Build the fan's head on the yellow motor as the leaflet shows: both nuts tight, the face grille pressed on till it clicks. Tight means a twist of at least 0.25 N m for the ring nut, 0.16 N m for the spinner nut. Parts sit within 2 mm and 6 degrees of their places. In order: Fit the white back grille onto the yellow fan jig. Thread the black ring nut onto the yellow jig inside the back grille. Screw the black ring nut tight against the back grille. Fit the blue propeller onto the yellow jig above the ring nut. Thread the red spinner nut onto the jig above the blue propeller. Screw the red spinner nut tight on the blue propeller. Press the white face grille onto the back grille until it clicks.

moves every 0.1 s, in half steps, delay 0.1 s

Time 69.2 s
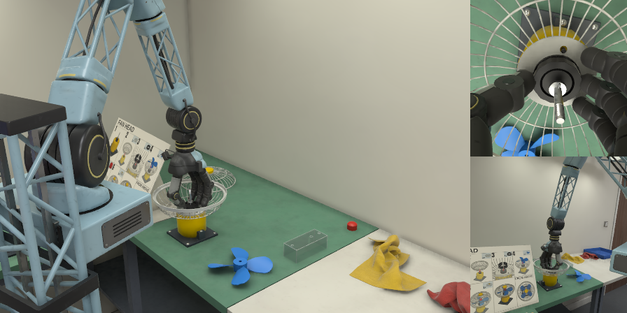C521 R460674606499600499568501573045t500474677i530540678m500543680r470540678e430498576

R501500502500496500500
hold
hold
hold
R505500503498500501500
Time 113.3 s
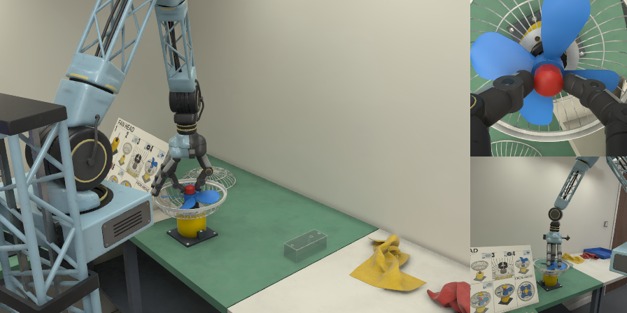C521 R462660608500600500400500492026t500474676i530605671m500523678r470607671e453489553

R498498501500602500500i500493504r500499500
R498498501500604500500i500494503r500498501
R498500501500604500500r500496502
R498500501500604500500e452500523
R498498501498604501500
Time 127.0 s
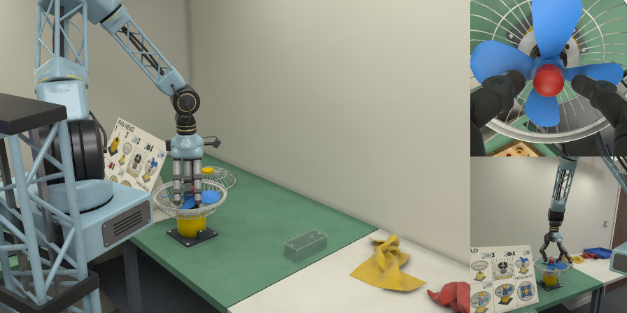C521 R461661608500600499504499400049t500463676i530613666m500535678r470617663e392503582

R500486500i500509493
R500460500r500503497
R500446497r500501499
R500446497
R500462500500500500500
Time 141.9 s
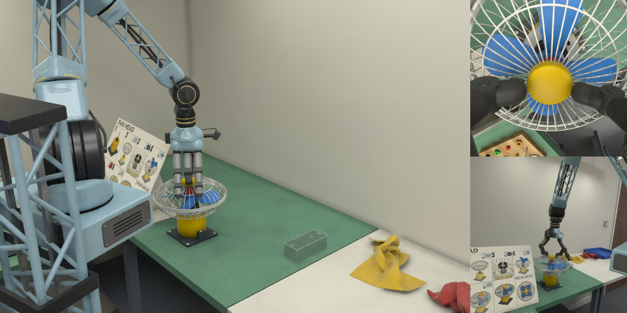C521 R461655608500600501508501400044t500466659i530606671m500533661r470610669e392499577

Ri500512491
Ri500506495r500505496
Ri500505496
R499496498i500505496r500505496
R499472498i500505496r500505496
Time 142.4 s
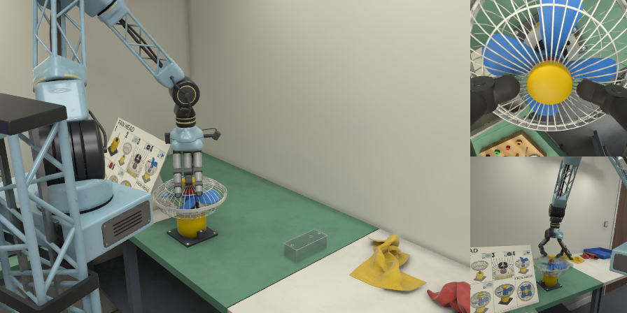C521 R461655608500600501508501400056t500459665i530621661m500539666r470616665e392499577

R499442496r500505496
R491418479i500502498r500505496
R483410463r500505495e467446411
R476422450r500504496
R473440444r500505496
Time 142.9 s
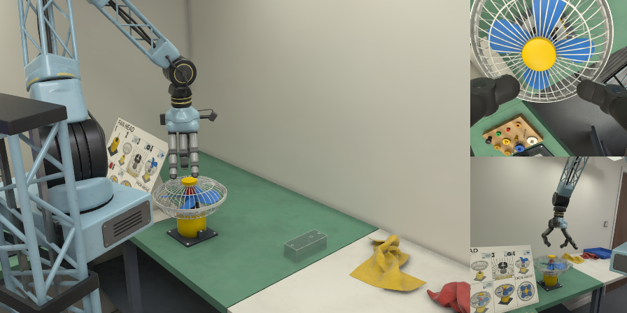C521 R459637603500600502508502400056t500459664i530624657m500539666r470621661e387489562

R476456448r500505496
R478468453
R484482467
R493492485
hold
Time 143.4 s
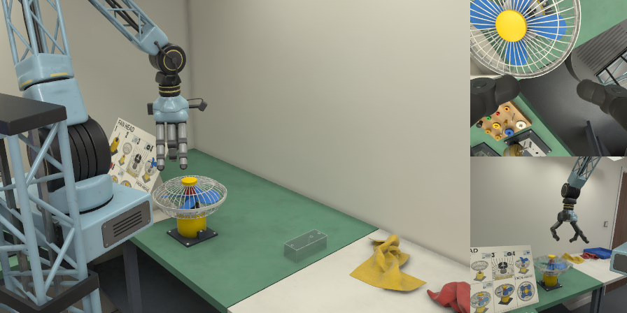C521 R453627591500600502508502400056t500459664i530624657m500539666r470624658e384479542

hold
hold
hold
hold
hold
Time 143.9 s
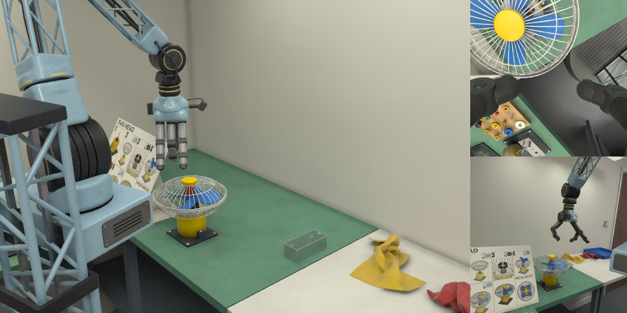C521 R453627591500600501507501400056t500459664i530624657m500539666r470623658e384479542

hold
hold
hold
hold
hold
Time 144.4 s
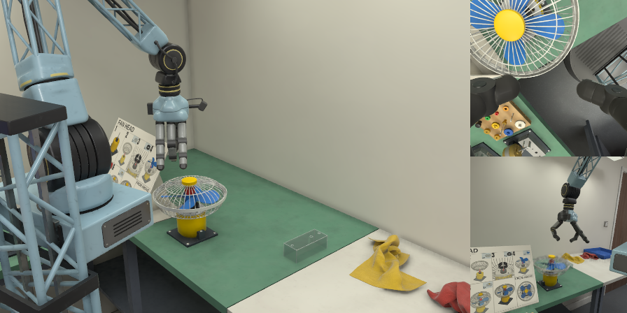C521 R453627591500600501508501400056t500459664i530624657m500539666r470623658e384479542

done
